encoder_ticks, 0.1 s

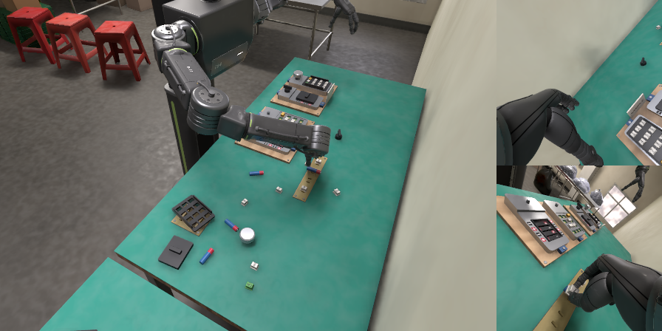R joints 83 31 -101 70 128 -65 -83, 535 -93 62, 0 0 -100, -33 94 0, 1, tips 13 29 104, 14 48 105, 5 37 54, -8 34 49, -18 34 44. L joints -62 63 90 127 89 -81 10, 328 465 264, 0 0 -100, -100 0 0, 81, tips 13 10 103, 18 -89 104, 3 -90 105, -11 -90 102, -24 -88 86. Torso joints 698. Base. Camera 811 -768 763, -43 55 -72, 79 62 0
2994,2395,897,2849,3501,1311,1104,1,13,29,104,14,48,105,5,37,54,-8,34,49,-18,34,44,1340,2767,3074,3487,3055,1126,2160,81,13,10,103,18,-89,104,3,-90,105,-11,-90,102,-24,-88,86,698,0,0,2048

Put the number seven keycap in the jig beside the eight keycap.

2995,2358,904,2888,3492,1258,1053,0,14,39,101,16,38,101,5,37,54,-8,35,48,-18,34,43,1340,2767,3074,3488,3055,1127,2160,81,13,10,103,18,-89,104,3,-90,105,-11,-90,102,-24,-88,86,698,0,0,2048
